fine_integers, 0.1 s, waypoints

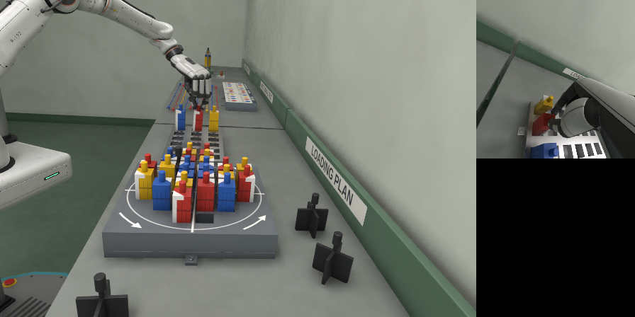R 334 678 138, 6 1 -100, 100 0 6, 0, tips 21 55 177, 24 86 178, 7 62 105, -14 57 94, -30 55 84. Camera 907 -492 443, -29 88 -37, 94 34 7
33403,67777,13755,21980,21881,777,0,2097,5457,17732,2384,8591,17839,699,6214,10523,-1416,5667,9383,-3019,5520,8426

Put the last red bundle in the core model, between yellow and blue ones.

33397,67771,16015,22027,21833,777,0,2302,7141,17142,2540,7132,17341,791,6237,9761,-1407,5690,8668,-2908,5674,7745
